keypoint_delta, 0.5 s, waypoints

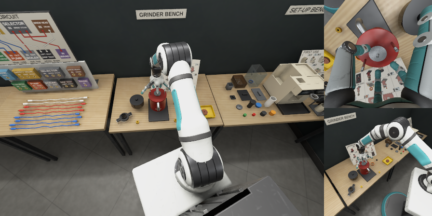R -35 793 727, 0 100 0, -8 0 100, 69, tips 0 -42 147, 112 -36 129, 25 34 147, -25 35 147, -113 -37 129. Base. Camera 1007, 0 82 58, 100 0 0

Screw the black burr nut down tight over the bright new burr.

R590450520508500519492500481t500509500i500500500m495494500r505493500l500500500 B500500500
